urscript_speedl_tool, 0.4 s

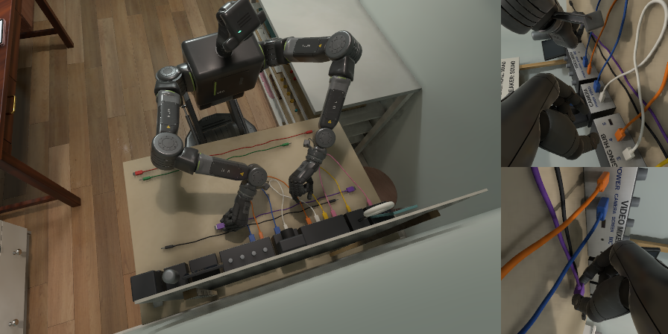R -40 975 229, -74 63 -23, 29 0 -96, 6, tips 15 33 124, 16 63 126, 7 45 65, -10 42 58, -22 41 52. L 240 898 310, 25 63 -74, 95 0 32, 16, tips 15 -25 125, 15 -69 125, 6 -43 74, -10 -40 66, -21 -39 59. Base. Camera 997, 5 90 43, 100 -6 0

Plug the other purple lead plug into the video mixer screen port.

speedl(in_tool([-0.041, 0.002, -0.003, -0.04, 0.00, -0.04]), a=5) # right
rq_move(255) # right
set_thumb([0.000, 0.000, 0.000]) # right
set_index([0.000, -0.003, -0.002]) # right
set_middle([0.000, 0.000, 0.000]) # right
set_ring([-0.002, 0.001, -0.003]) # right
set_little([0.000, 0.000, 0.000]) # right
speedl(in_tool([0.019, -0.003, -0.008, -0.47, 0.00, -0.38]), a=5) # left
rq_move(212) # left
set_thumb([0.000, 0.000, 0.000]) # left
set_index([0.000, 0.000, 0.000]) # left
set_middle([0.000, 0.000, 0.000]) # left
set_ring([0.000, 0.000, 0.000]) # left
set_little([0.000, 0.000, 0.000]) # left
set_base([0.000, 0.000, 0.000])
